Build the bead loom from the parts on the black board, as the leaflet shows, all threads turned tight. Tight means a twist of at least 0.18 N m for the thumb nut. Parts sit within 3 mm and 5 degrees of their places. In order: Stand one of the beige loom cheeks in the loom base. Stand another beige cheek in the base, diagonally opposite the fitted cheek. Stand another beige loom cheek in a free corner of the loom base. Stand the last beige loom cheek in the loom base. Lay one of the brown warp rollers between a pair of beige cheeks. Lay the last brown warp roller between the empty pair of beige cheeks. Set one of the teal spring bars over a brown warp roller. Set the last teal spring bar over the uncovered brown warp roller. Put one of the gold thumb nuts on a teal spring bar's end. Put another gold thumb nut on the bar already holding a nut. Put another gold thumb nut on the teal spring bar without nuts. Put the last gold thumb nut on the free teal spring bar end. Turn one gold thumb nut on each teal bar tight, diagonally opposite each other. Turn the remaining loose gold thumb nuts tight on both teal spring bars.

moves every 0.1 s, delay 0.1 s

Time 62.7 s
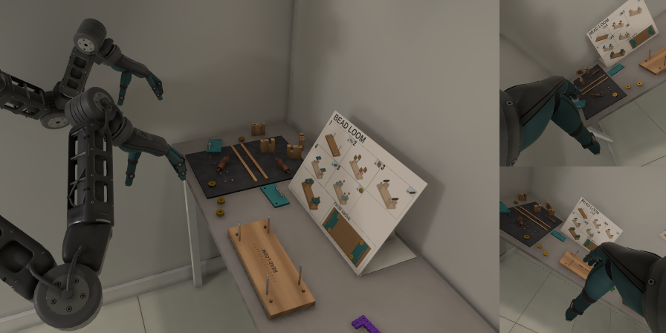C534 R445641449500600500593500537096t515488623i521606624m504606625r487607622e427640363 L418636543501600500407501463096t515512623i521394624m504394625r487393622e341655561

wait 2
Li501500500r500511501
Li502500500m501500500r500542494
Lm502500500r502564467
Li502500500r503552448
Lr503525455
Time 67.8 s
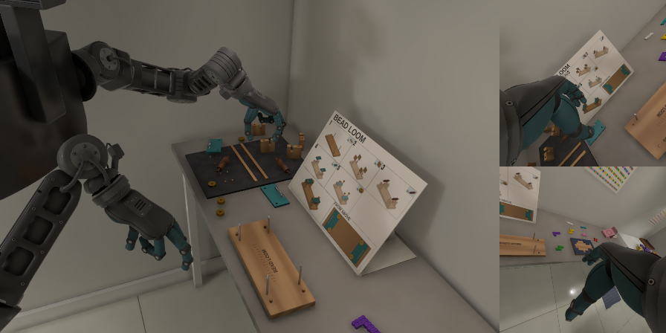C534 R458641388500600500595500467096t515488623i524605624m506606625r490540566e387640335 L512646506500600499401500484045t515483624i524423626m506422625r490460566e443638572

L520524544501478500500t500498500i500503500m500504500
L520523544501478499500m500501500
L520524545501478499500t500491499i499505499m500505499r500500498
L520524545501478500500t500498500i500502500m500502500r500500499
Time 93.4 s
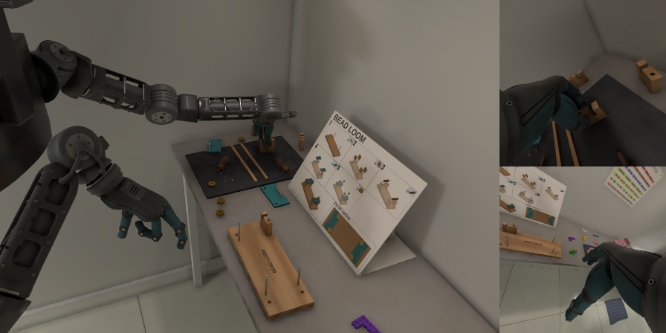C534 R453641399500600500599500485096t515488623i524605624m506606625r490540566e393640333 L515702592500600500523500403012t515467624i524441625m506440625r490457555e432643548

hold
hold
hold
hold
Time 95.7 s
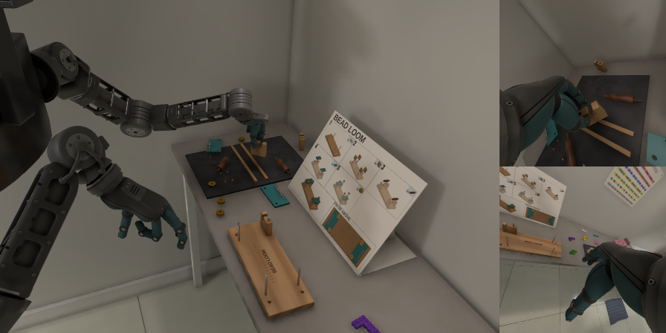C534 R453641399500600500599500485096t515488623i524605624m506606625r490540566e393640333 L505685560500600500460501408012t515467624i524441625m506440625r490457555e408660555

L486486448499529500500
L485486448499529500500e489501507
L485486448499529500500e493499507
L485487449500530500500
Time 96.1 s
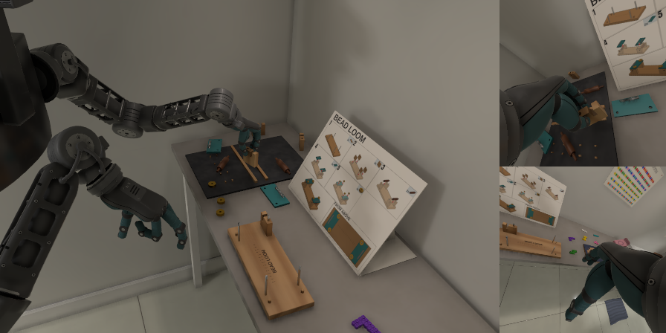C534 R453641399500600500599500485096t515488623i524605624m506606625r490540566e393640333 L499679538500600500426500433012t515467624i524441625m506440625r490457555e402662557

L485486449500530500500
L485486448499529501500
L486486448499529501500
L486486448499529500500
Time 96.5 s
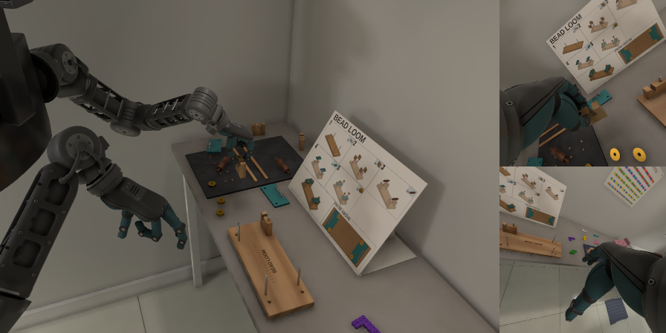C534 R453641399500600500599500485096t515488623i524605624m506606625r490540566e393640333 L492673513500600501403500475012t515467624i524441625m506440625r490457555e402661558

L485486449499529500500
L485487449499529501500
L485486449499530501500
L485486449499529500500
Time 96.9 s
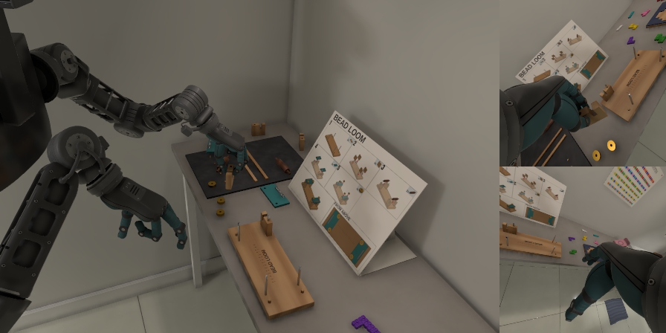C534 R453641399500600500599500485096t515488623i524605624m506606625r490540566e393640333 L487668495500600500401500512012t515467624i524441625m506440625r490457555e406661556

L486487451499528500500
L488492460500523500500
L492499473500516500500
L496503486499508501500
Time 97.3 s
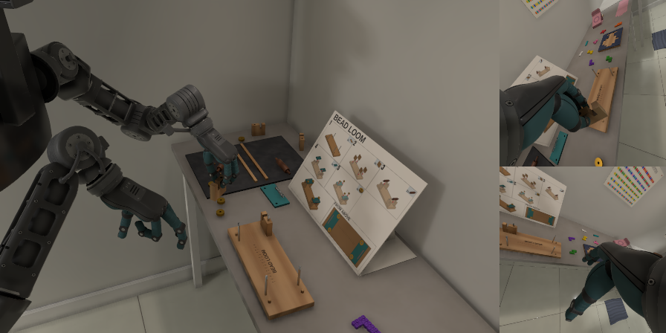C534 R453641399500600500599500485096t515488623i524605624m506606625r490540566e393640334 L481663475500600500413500549012t515467624i524441625m506440625r490457555e413660549

L498502495499503501500i499507498
L500500499
hold
hold
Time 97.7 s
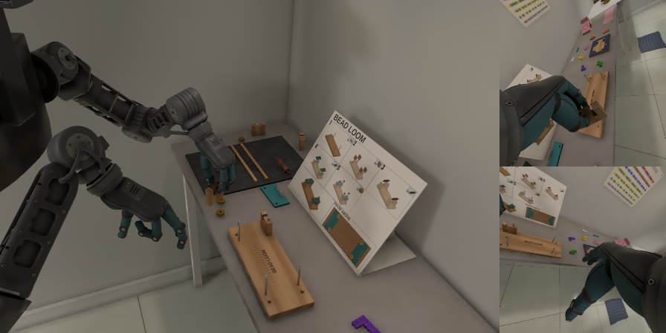C534 R453641399500600500599500485096t515488623i524605624m506606625r490540566e393640333 L480663471500600500417500556012t515468624i524442625m506440625r490457555e414661548

hold
B501500498
B507504487
B516510470
B524515453
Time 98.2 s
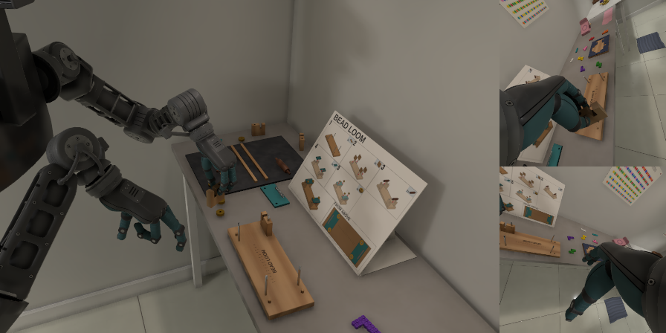C534 R453642397499600500598500483096t515488623i524605624m506606625r490540566e393640333 L481664468500600500418500558012t515468624i524442625m506440625r490457555e416661548

B528518445
B526518447
B520515459
B510508478
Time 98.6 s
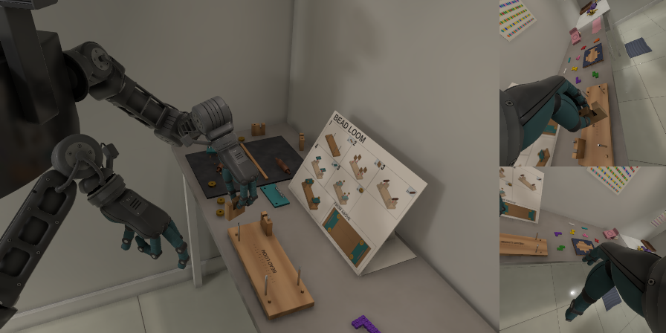C534 R456641388500600500595500468096t515488623i524605624m506606625r490540566e387640333 L495663454500600500428500569012t515468624i524442625m506440625r490457555e440661542

hold
hold
hold
hold
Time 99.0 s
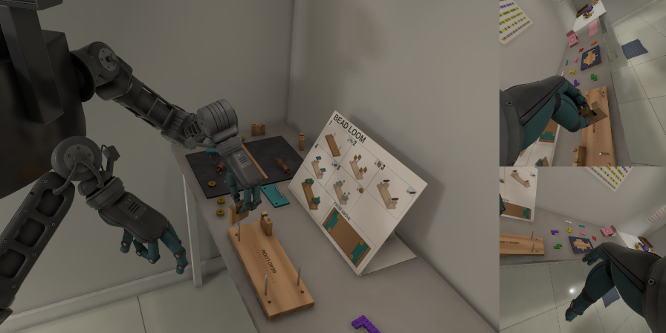C534 R456642387499600500594500466096t515488623i524605624m506606625r490540566e385640334 L496663452500600500429500571012t515468624i524442625m506440625r490457555e446661540

hold
hold
L502503494500493500500
L506505487500486499500
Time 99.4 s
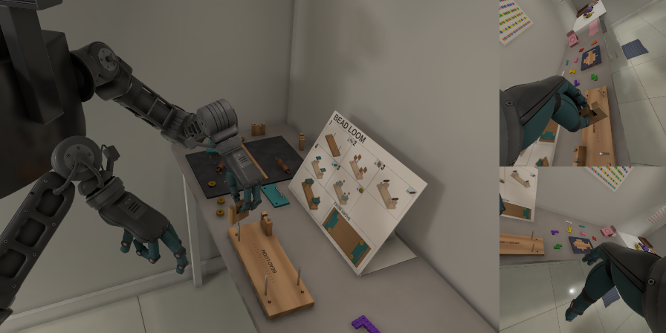C534 R456641387500600500594500466096t515488623i524605624m506606625r490540566e385640334 L496663452500600500429500570012t515468624i524442625m506440625r490457555e446661541

L509508479499479499500
L511509475499475499500
L512510473500472499500
L512511473500472498500
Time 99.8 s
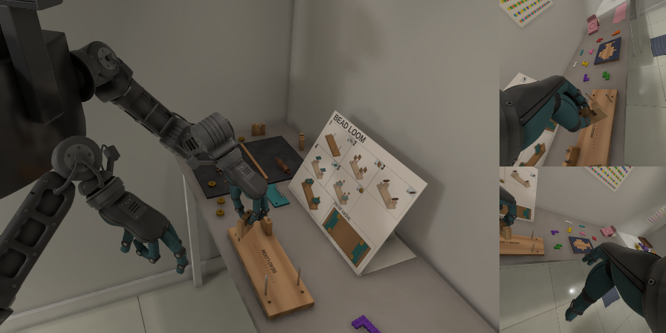C534 R456641387500600500594500466096t515488623i524605624m506606625r490540566e385640334 L500667443500600499410501544012t515468624i524442625m506440625r490457555e447663530

L512511473500472498500
L512511473500472498500
L512510472500472498500t502490498e509491460
L512510472500472498500e511486461
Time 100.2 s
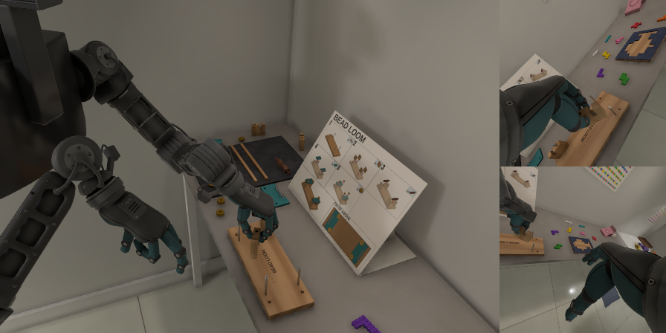C534 R456641387500600500594500466096t515488623i524605624m506606625r490540566e385640334 L506672430502600500400502500012t515468624i524442625m506440625r490457555e449663508

L513510475500472498500e506486459
L510510476500475498500
L506510483500482499500
L503509491500490499500
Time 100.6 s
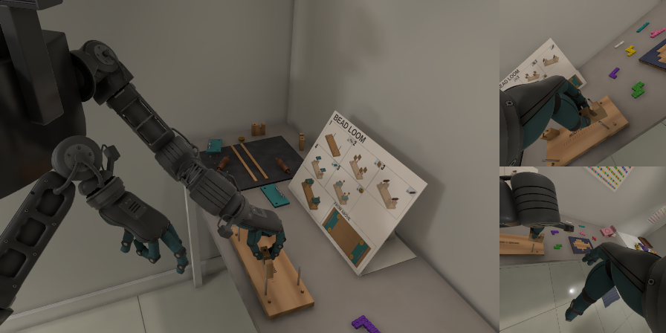C534 R456641387500600500594500466096t515488623i524605624m506606625r490540566e385640334 L510676421504600501405504468012t515468625i524442625m506440625r490457555e451659495

L503506497500496499500
L502503498500498500500
L501502498
hold
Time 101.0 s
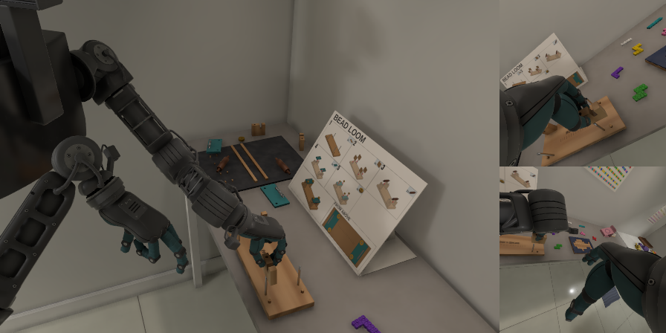C534 R456641387500600500594500466096t515488623i524605624m506606625r490540566e385640334 L511678420504600501408504461012t515468625i524442625m506440625r490457555e450657490

hold
hold
hold
L501502501498499502500
L501505503497499505500
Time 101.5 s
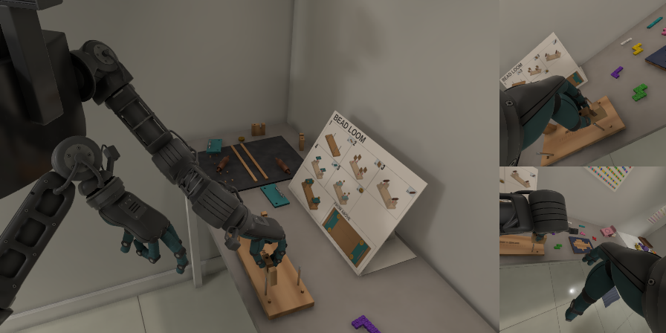C534 R456641387500600500594500466096t515488623i524605624m506606625r490540566e385640334 L511679420504600501408504461012t515468625i524442625m506440625r490457555e450658490

L501506502
L501505501
L500505500
L500504500
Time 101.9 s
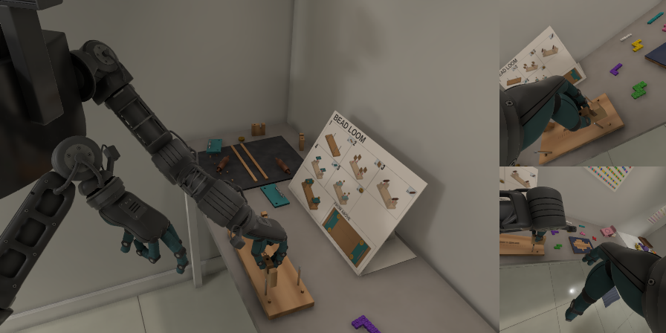C534 R456641387500600500594500466096t515488623i524605624m506606625r490540566e385640334 L512681420500600499408499460012t515468625i524442625m506440625r490457555e450658490

L500504500
L500504500
L500504500
L500504500
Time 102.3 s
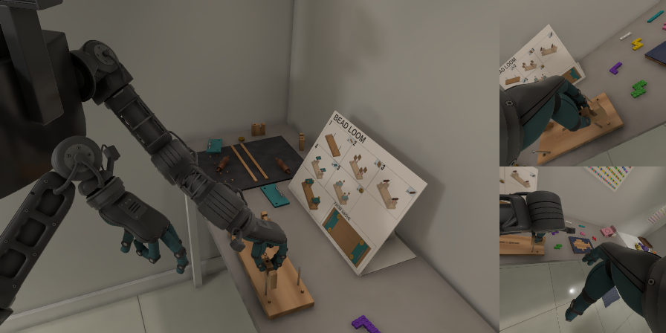C534 R456641387500600500594500466096t515488623i524605624m506606625r490540566e385640334 L512683420500600499408499460012t515468625i524442625m506440625r490457555e449659490

L500503500
hold
hold
hold
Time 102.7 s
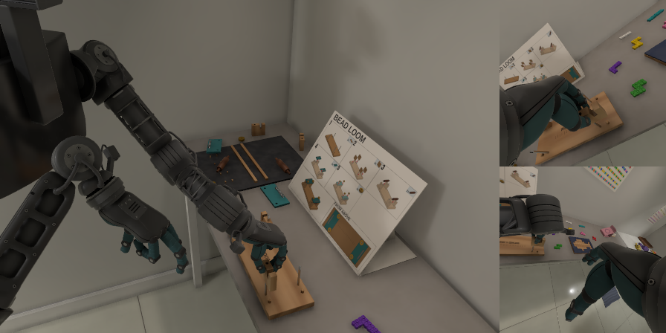C534 R456641387500600500594500466096t515488623i524605624m506606625r490540566e385640334 L511684420500600499408499460012t515468625i524442625m506440625r490457555e449659490

L500509500500500501500
L500519500
L500526500
L500525500
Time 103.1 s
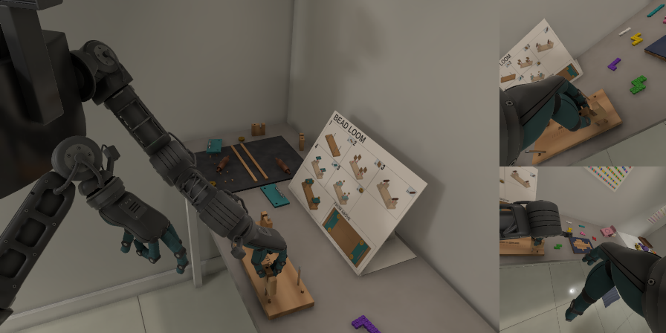C534 R456641387500600500594500466096t515488623i524605624m506606625r490540566e385640334 L512690420499600499408498460012t515468625i524442625m506440625r490457555e447660491

L500522500
L500516500500500500500
L500512500
L500509500
